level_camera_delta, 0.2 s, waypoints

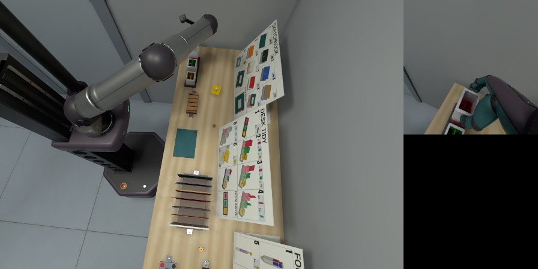R -31 727 797, -32 95 4, 13 0 99, 54, tips 15 11 124, 24 80 125, 6 80 125, -10 42 56, -22 42 51. Base. Camera 881, 1 93 36, 100 -1 0

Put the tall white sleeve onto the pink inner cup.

R500538500500500500485t502517498i499491499m500493498r500499500l501499500 B500500500
